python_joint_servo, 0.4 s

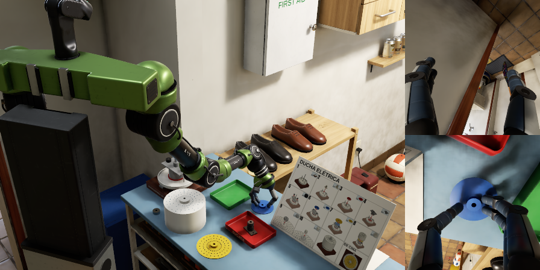R joints 16 31 48 -41 -75 -90, 605 -445 883, 0 0 -100, 11 99 0, 33, tips 0 -25 145, 12 25 147, -12 24 147. L joints 41 36 77 -30 -114 -46, 532 686 1112, 33 34 -88, -94 6 -33, 126, tips 0 75 145, 12 -74 147, -12 -74 147. Torso joints 772. Base. Camera -994 -765 2129, 82 30 -49, 34 -94 -2
right.servo_j([0.285, 0.534, 0.846, -0.711, -1.316, -1.578])
right.gripper.move(0.033)
right.move_thumb(0.000, -0.025, 0.145)
right.move_index(0.012, 0.025, 0.147)
right.move_middle(-0.012, 0.024, 0.147)
left.servo_j([0.716, 0.637, 1.336, -0.523, -1.987, -0.804])
left.gripper.move(0.126)
left.move_thumb(0.000, 0.075, 0.145)
left.move_index(0.012, -0.074, 0.147)
left.move_middle(-0.012, -0.074, 0.147)
torso.move(0.772)
base.move(0.000, 0.000, 0.000)

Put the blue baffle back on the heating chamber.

right.servo_j([0.285, 0.546, 0.808, -0.716, -1.295, -1.559])
right.gripper.move(0.032)
right.move_index(0.012, 0.022, 0.146)
right.move_middle(-0.012, 0.022, 0.146)
left.servo_j([0.715, 0.637, 1.335, -0.523, -1.987, -0.803])
